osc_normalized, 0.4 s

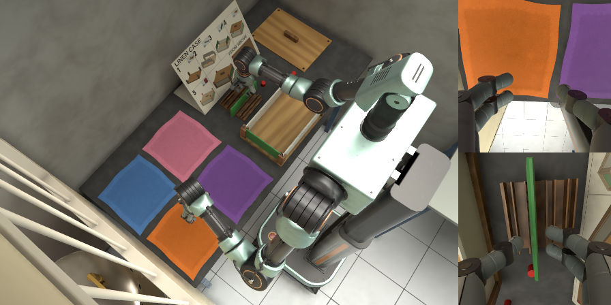R 581 -187 919, 2 0 -100, 100 -1 2, 26, tips 0 -22 145, 12 21 147, -12 21 147. L 390 346 988, 0 1 -100, -1 -100 -1, 50, tips 0 34 145, 12 -33 147, -12 -33 146. Base. Camera 66 522 2368, 25 -28 -93, -79 -61 -2

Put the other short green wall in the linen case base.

[-0.002, 0.002, -0.056, 0.000, 0.000, 0.000, 0.73, 0.000, 0.014, 0.006, 0.000, -0.025, 0.003, 0.000, -0.025, 0.003, 0.000, 0.000, 0.000, 0.000, 0.000, 0.000, 0.20, 0.000, 0.000, 0.000, 0.000, 0.000, 0.000, 0.000, 0.000, 0.000, 0.000, 0.000, 0.000]
